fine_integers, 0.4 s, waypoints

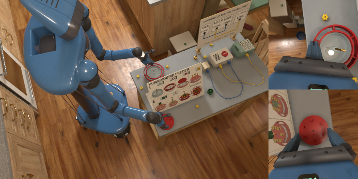R 494 -429 55, 43 8 -90, 19 -98 0, 94. L 524 77 48, 50 -1 -86, -9 -100 -4, 3. Base. Camera 297 -891 1690, 2 42 -91, 98 -20 -7
49392,-42904,5466,-30053,-2807,-6948,9400,52376,7677,4781,-30160,1539,-8169,348,0,0,0

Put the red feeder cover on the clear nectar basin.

49408,-42914,4529,-30052,-2808,-6947,9400,52316,7603,3931,-30170,1538,-8165,0,10,18,2
